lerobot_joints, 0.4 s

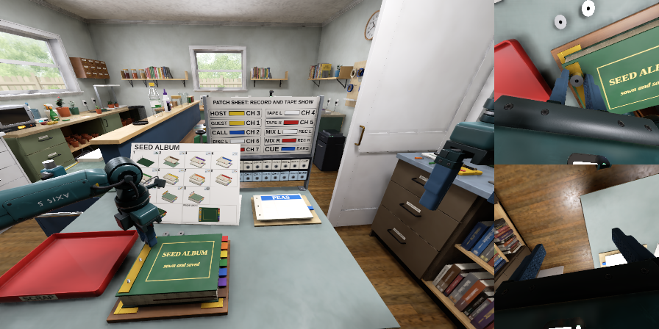R joints -1 118 26 110 -54 101 -150, 330 -366 304, 0 0 -100, 0 100 0, 110. L joints 89 53 -89 100 -90 90 -167, 474 254 84, 1 -1 -100, -56 -83 1, 26. Torso joints 373. Base. Camera 121 -4 474, 90 -4 -43, -4 -100 0
{"right_j1.pos": -0.5, "right_j2.pos": 118.0, "right_j3.pos": 26.0, "right_j4.pos": 109.8, "right_j5.pos": -54.4, "right_j6.pos": 101.4, "right_j7.pos": -149.7, "right_grip.pos": 100, "left_j1.pos": 89.5, "left_j2.pos": 52.7, "left_j3.pos": -88.7, "left_j4.pos": 100.0, "left_j5.pos": -89.9, "left_j6.pos": 90.1, "left_j7.pos": -167.1, "left_grip.pos": 23, "t1.pos": 373.3, "forward.pos": 0.0, "left.pos": 0.0, "turn_left.pos": 0.0}

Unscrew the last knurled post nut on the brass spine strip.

{"right_j1.pos": -0.5, "right_j2.pos": 118.0, "right_j3.pos": 26.1, "right_j4.pos": 109.8, "right_j5.pos": -54.4, "right_j6.pos": 101.4, "right_j7.pos": -149.7, "right_grip.pos": 100, "left_j1.pos": 89.4, "left_j2.pos": 52.7, "left_j3.pos": -88.6, "left_j4.pos": 100.0, "left_j5.pos": -90.0, "left_j6.pos": 90.1, "left_j7.pos": -164.6, "left_grip.pos": 13, "t1.pos": 373.3, "forward.pos": 0.0, "left.pos": 0.0, "turn_left.pos": 0.0}
